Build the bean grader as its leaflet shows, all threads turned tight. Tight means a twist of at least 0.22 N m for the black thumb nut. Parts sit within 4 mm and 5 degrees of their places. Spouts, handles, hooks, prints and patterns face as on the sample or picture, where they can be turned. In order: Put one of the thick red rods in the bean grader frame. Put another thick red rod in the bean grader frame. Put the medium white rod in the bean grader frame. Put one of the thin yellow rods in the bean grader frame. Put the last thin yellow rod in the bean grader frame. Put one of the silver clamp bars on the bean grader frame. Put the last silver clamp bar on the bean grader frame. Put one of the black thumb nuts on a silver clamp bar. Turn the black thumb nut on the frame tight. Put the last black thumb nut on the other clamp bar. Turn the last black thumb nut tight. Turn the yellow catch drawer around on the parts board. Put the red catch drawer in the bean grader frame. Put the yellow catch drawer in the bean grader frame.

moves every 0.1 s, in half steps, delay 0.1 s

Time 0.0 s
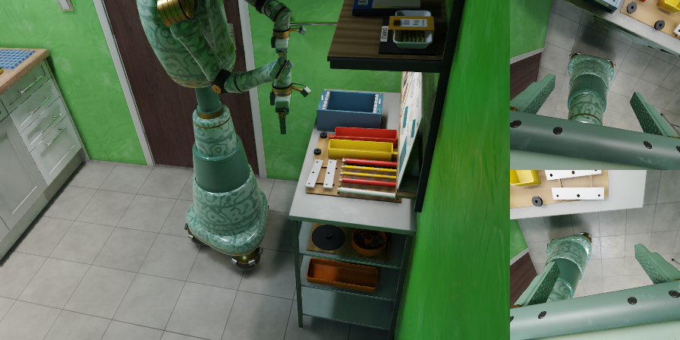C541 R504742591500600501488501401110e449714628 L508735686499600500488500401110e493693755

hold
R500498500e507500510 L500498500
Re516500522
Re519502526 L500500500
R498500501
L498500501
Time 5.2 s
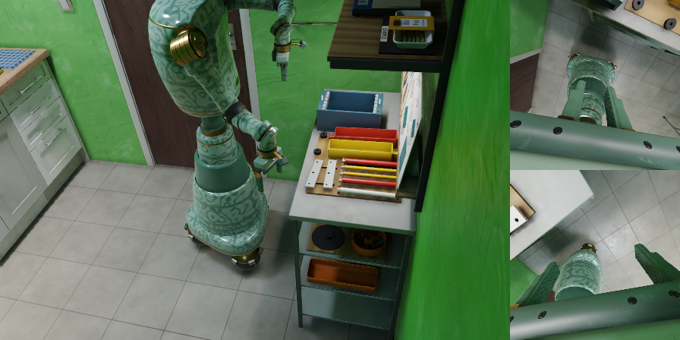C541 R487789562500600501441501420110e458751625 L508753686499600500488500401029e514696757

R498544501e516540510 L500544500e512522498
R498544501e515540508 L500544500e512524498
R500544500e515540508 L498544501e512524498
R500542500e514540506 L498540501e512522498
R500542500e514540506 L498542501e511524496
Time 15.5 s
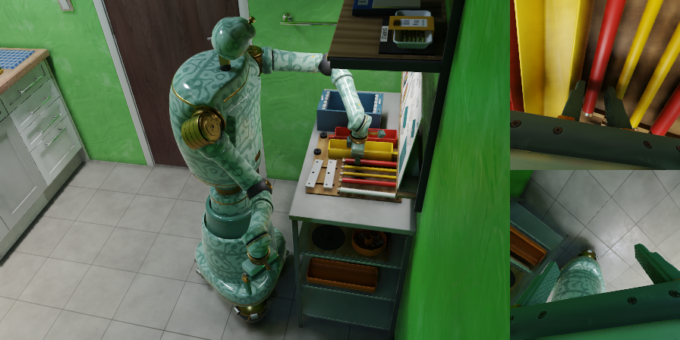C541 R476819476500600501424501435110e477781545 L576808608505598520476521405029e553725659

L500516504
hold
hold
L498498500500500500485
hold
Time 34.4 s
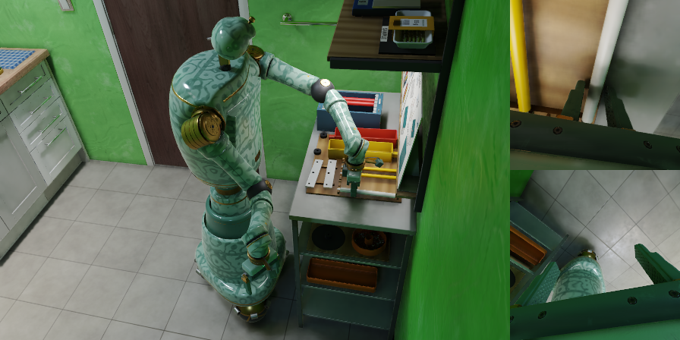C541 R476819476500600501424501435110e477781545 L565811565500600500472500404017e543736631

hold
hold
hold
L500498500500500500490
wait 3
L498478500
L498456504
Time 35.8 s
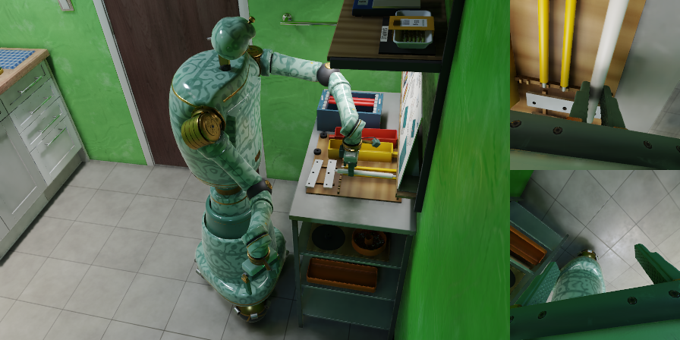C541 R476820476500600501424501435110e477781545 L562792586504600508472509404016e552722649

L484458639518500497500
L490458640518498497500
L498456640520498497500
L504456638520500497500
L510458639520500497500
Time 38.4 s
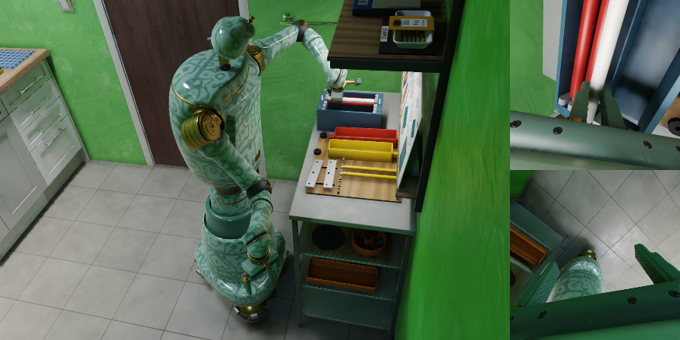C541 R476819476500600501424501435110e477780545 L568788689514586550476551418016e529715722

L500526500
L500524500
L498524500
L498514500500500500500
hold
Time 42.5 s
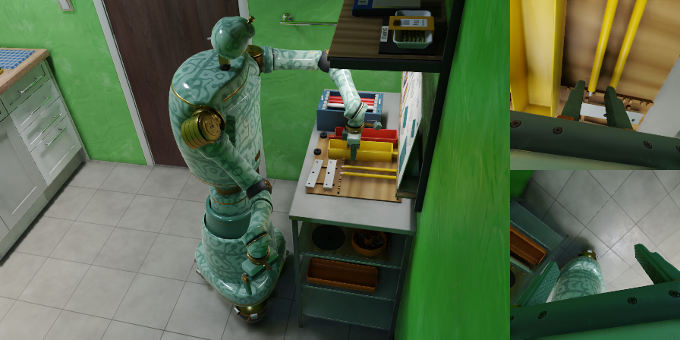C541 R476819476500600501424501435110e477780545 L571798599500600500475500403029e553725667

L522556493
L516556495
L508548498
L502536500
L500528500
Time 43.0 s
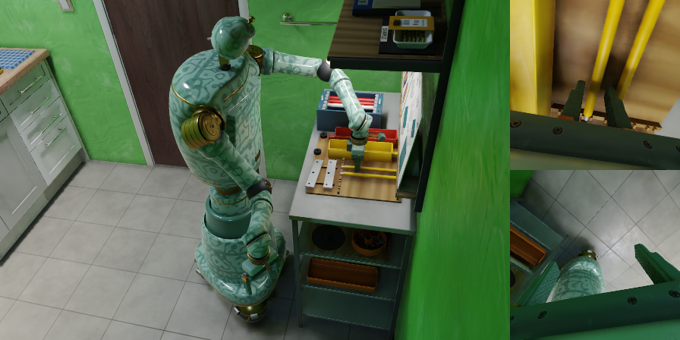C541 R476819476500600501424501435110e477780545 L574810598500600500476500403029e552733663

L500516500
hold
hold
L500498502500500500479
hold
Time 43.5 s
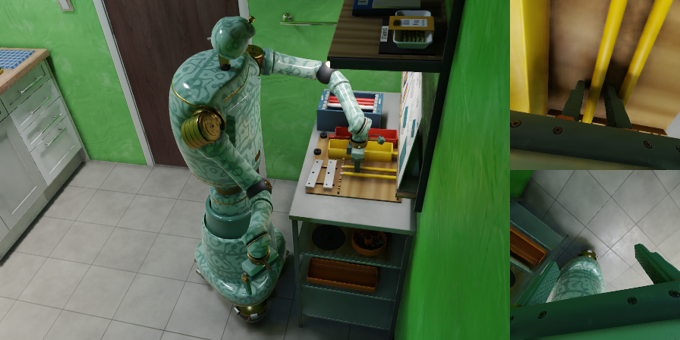C541 R476819476500600501424501435110e477780545 L574812598500600500475500403017e551734663

hold
L498500500
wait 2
L500480500
L498458504
L493430518
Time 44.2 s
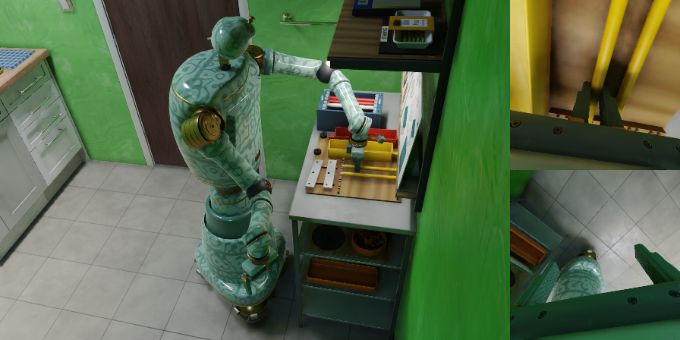C541 R476819476500600501424501435110e477780545 L573807599500600500475500403014e552732664

L486414537
L477416569e504440578
L468428597
L467436615502502502500
L472438621
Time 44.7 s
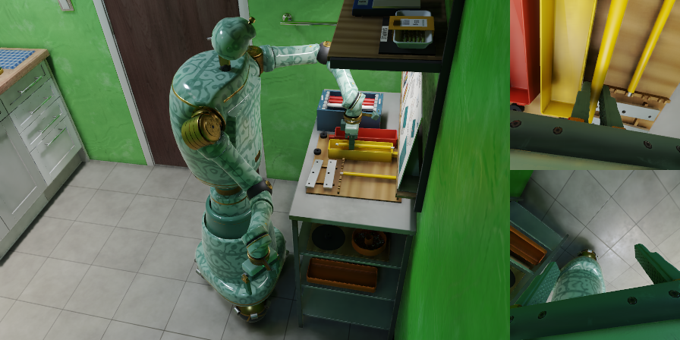C541 R476819476500600501424501435110e477781545 L567787620500600500475500403014e551719686

L482444621
L492448624500502500500
L498458626
L502466632
L504482634
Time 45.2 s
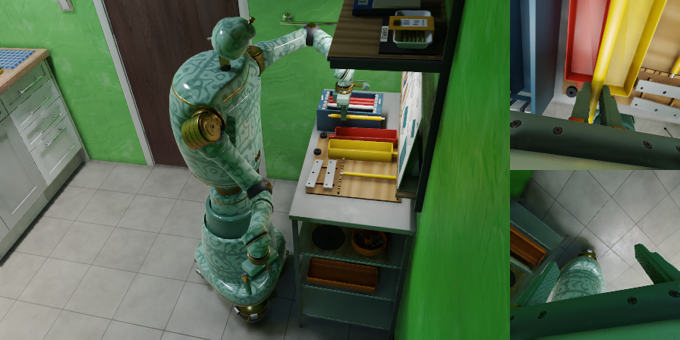C541 R476819476500600501424501435110e477781545 L566777649501600499474499404014e536713714

L502496634
L500512626502502502500
L499522612
L498522586
L497514558
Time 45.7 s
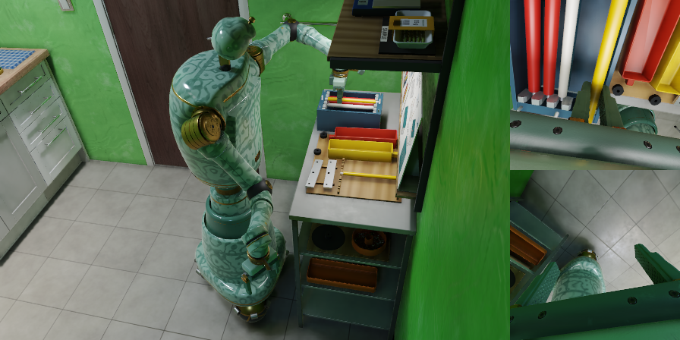C541 R476819476500600501424501435110e477781545 L566780678499600499473499404014e517715731

L499506530
hold
hold
hold
hold
L500512500
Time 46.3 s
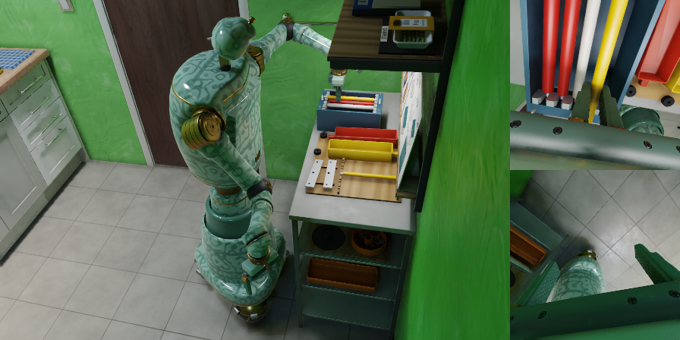C541 R476819476500600501424501435110e477781545 L566781682500600500473500404014e515716732

L500526498
L500530498498500500500
L500526500
L500526502
L500526500
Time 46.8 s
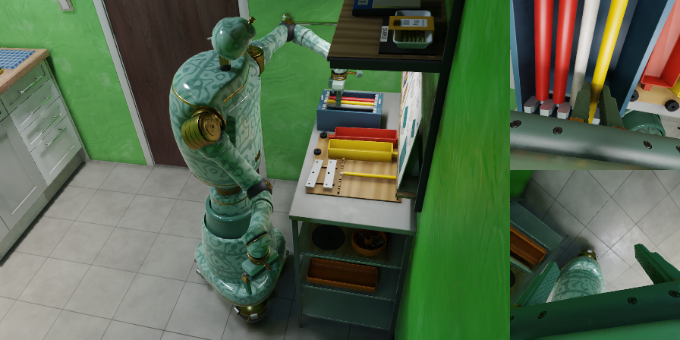C541 R476819476500600501424501435110e477781545 L566788682499600499473499404014e516717732

L500528500
L498526500
L498526500
L500522500
L500514500
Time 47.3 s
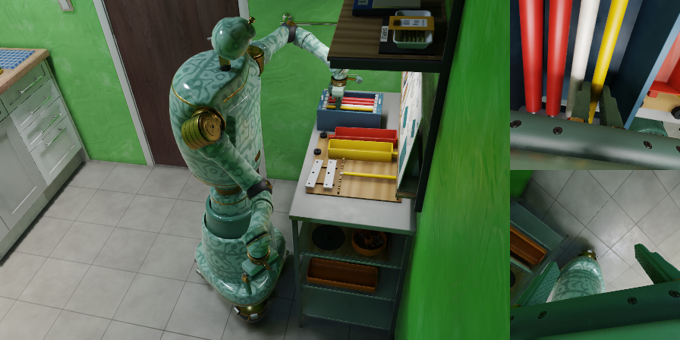C541 R476819476500600501424501435110e477781545 L566795682499600499473499404014e517718731

hold
hold
hold
L500498500500500500510
L500498500500500500503
L500488502
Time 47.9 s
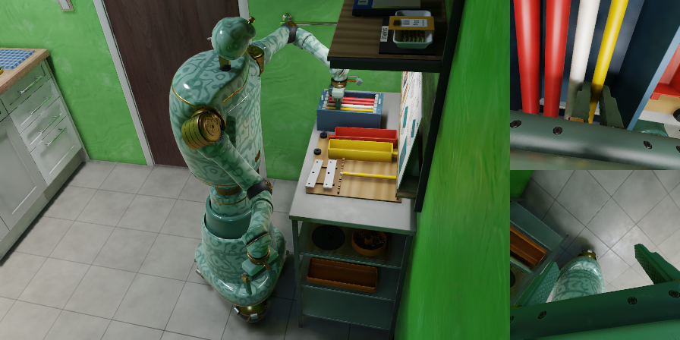C541 R476819476500600501424501435110e477781545 L566795681499600499473499404023e517718731

L502472504
L500460500
L498456500
L498458498
L498464496
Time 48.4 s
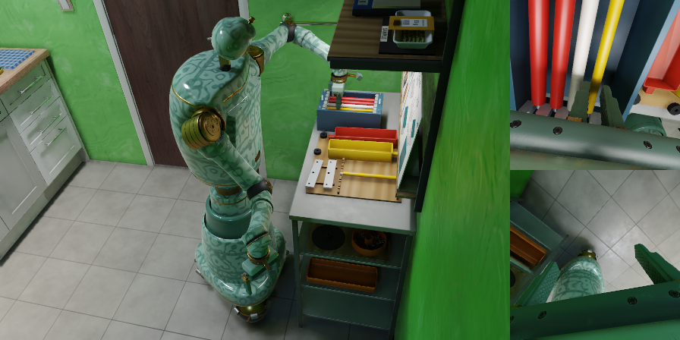C541 R476819476500600501424501435110e477781545 L566786682500600499473499404017e516717732

L499470474
L501470442e537488478
L500470410e560486457
L501472388502498500500
L498486374
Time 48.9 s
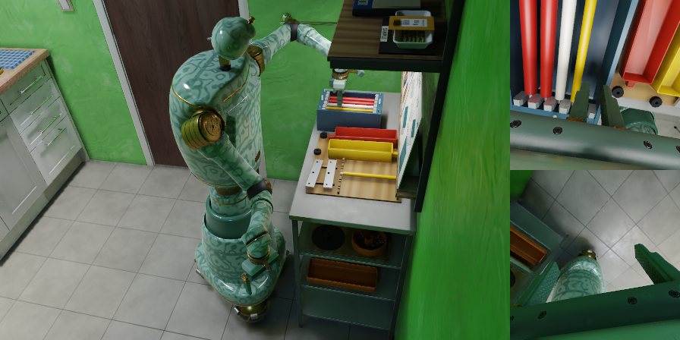C541 R476819476500600501424500435110e477780545 L566778665499600500473500404017e526714724

L500502372
L500516370500500500507
L500526370
L500534374498498498500
L500536374498498498500
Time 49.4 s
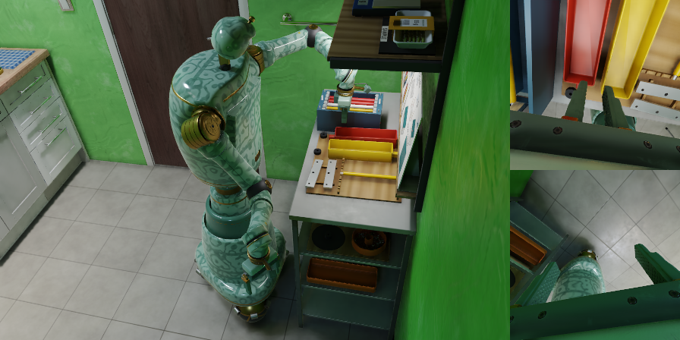C541 R476819476500600501424500435110e477781545 L566782635499600501474501403024e546715699

L498536372
L500534372
L500532376
L501528386498498498500
L500522404498498498506
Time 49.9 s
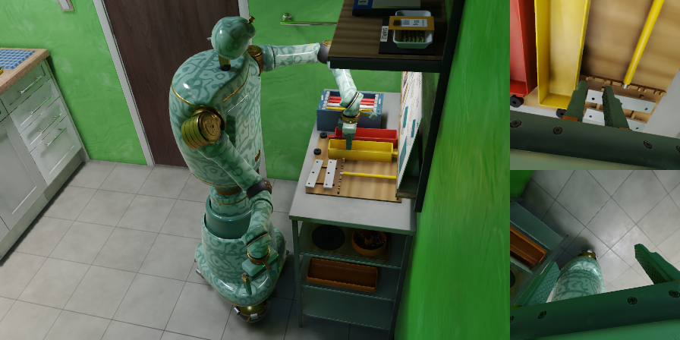C541 R476819476500600501424500435110e477781545 L566792600500600501475501403024e554721668

L499514432
L500508460
L501502484
hold
hold
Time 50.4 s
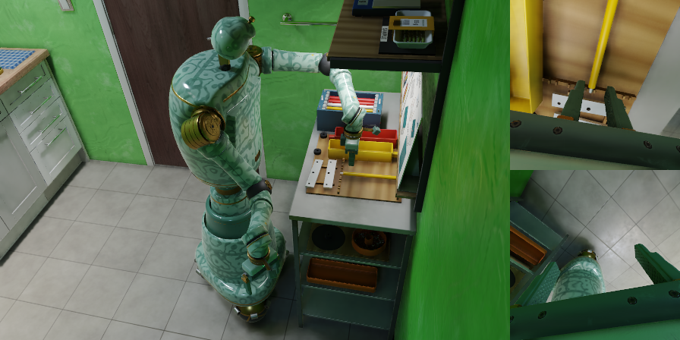C541 R476819476500600501424501435110e477781545 L566794590500600501476501403030e553722658

L500500502
hold
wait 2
L506510498
L514526497
L520544495
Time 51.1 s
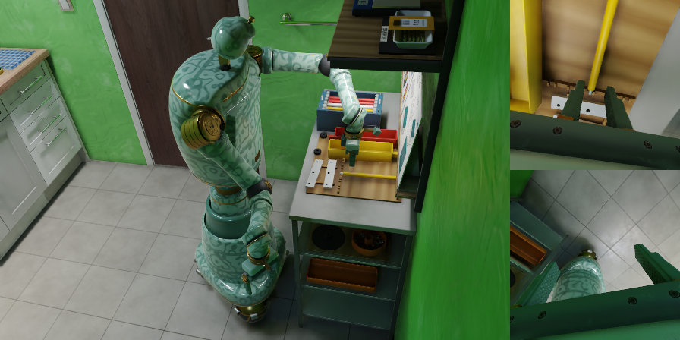C541 R476819476500600501424501435110e477781545 L568797589500600501475501403030e553724658

L522554495
L516556499
L508550500500500500500
L504538500
L502528500
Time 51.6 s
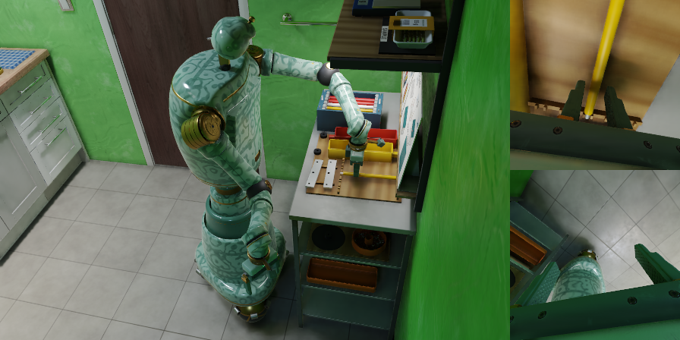C541 R476819476500600501424501435110e477781545 L571810589500600501475501403030e551733654

L500516500
hold
hold
L498498500500500500479
hold
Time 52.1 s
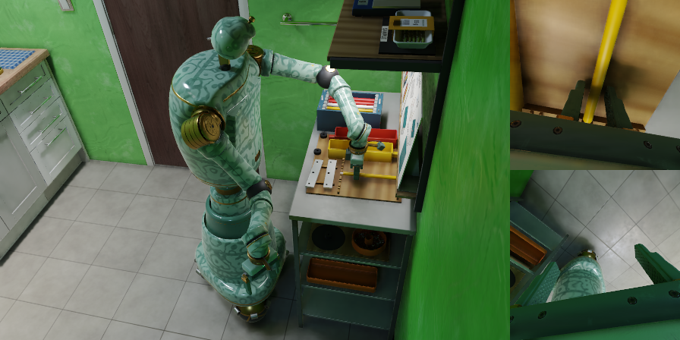C541 R476819476500600501424501435110e477781545 L571811589500600501475501403014e551734654

hold
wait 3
L500480500
L498458504
L497434522498500500500
L492422548496500502500
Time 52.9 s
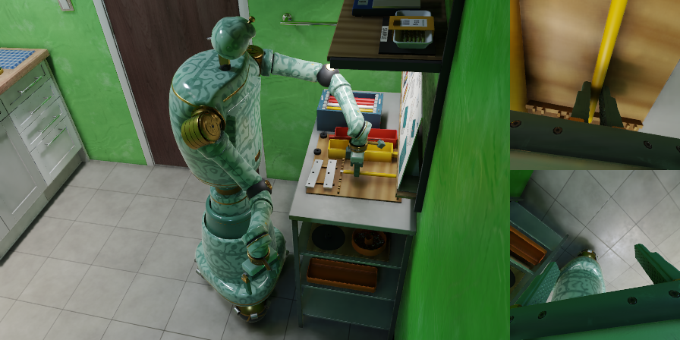C541 R476819475500600501424501435110e477781545 L571806589500600501475501403014e552729657

L486430583492502504500
L483446611490502504500
L482458625490500504500
L484460629490500504500
L486458626490502506500
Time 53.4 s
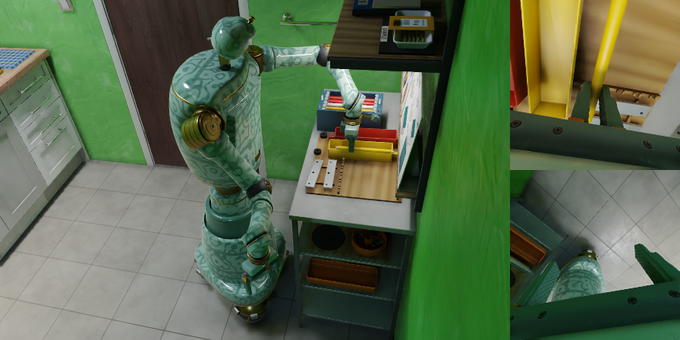C541 R476819476500600501424501435110e477781545 L568791613499600492475492404014e549722690

L486456628490502506500
L486456628490502504500
L488458628490500504500
L490464628490500504500
L492470628490502504500
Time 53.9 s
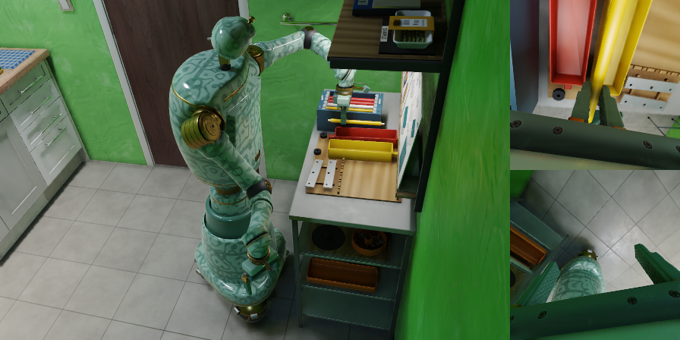C541 R476819476500600501424501435110e477781545 L565780646495598482474482405014e530717721

L494486624490502504500
L497502612490502504500
L500512588494500504500
L501512558496500502500
L501508528
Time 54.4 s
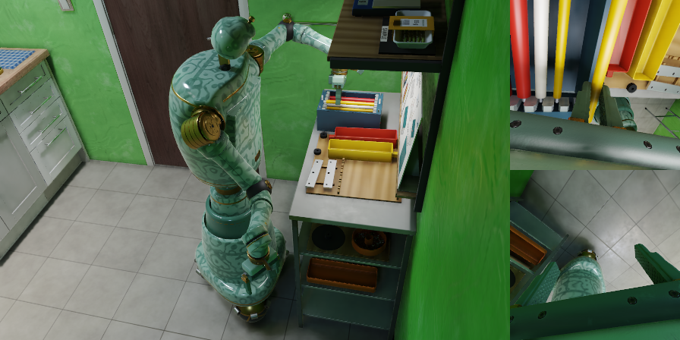C541 R476819476500600501424501435110e477781545 L564779674492596474474473407014e513716733

L500502510
hold
hold
L500512500
L500526500
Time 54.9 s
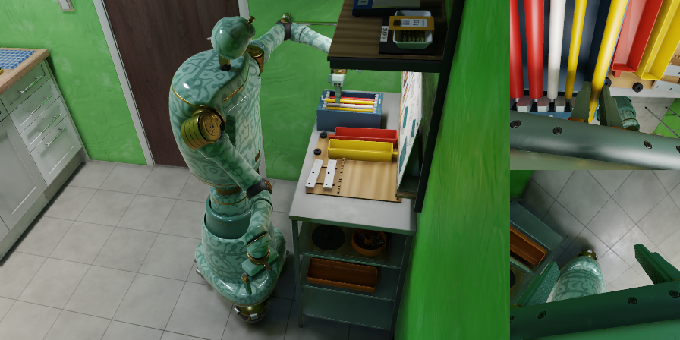C541 R476819476500600501424501435110e477781545 L564781675492596474474473407014e512716734

L500532500
L500530500500500500500
L500530500
L500528500
L500526500
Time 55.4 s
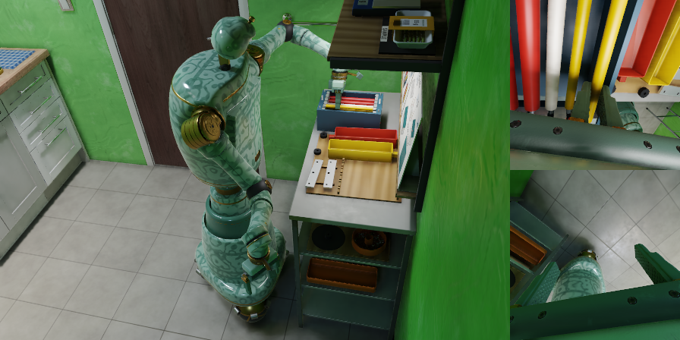C541 R476819476500600501424501435110e477781545 L564789675492596473474472407014e514718733

L500526500
L500526500500500500500
L498524500
L498514500
hold
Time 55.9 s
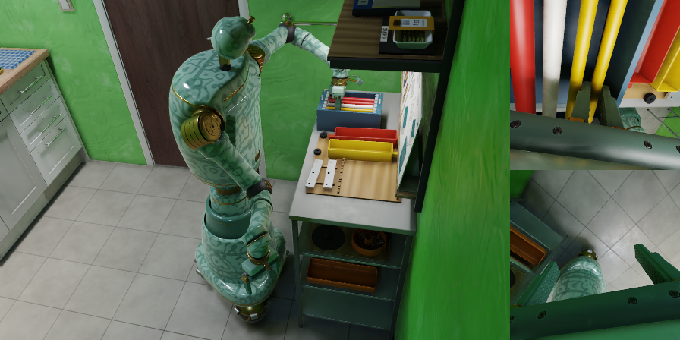C541 R476819476500600501424501435110e477781545 L564795675492596473474472407014e515719732

hold
hold
L500500500500500500510
L500500500500500500503
L500492502
L502474506
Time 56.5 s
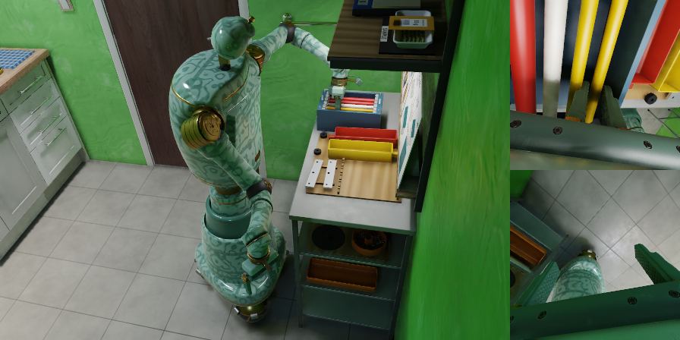C541 R476819476500600501424501435110e477781545 L564794675492596474474473407017e515719732

L502460508
L500456506
L500458502
L498464498500502500500
L495468478502514496500
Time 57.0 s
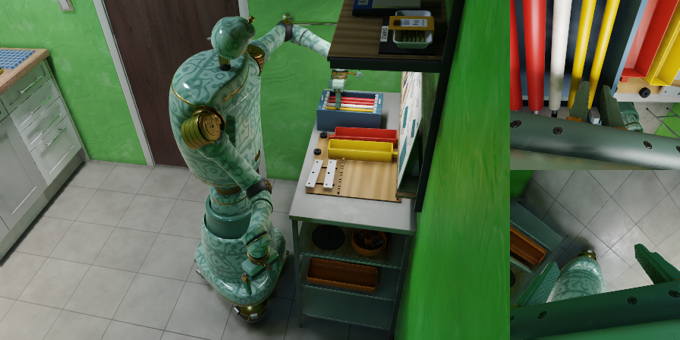C541 R476819476500600501424501435110e477781545 L565785676492596474474473407017e512717734

L488468445504532490500
L482470415507550486500e545500474
L477476395507562484500e562496461
L473492385509568482506
L473512381509570482500
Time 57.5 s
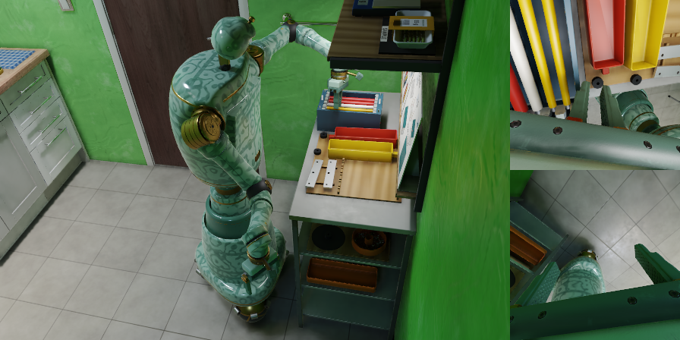C541 R476819476500600501424500435110e477781545 L561778658494598481438481424017e525716725

L473528381509570484500
L473538383509572486500
L471540381511572488505
L471542381510572490500
L473540387510568492506
